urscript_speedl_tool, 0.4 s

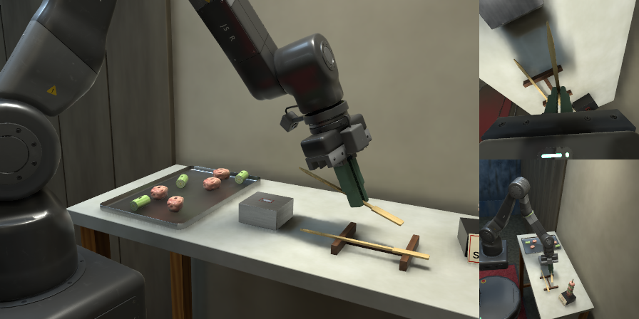R 187 261 713, 38 92 -10, 69 -21 70, 4. Camera 332, 0 27 96, 100 0 0

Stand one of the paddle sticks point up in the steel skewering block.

speedl(in_tool([0.060, -0.017, -0.069, -0.11, 0.40, 0.59]), a=5)
rq_move(255)
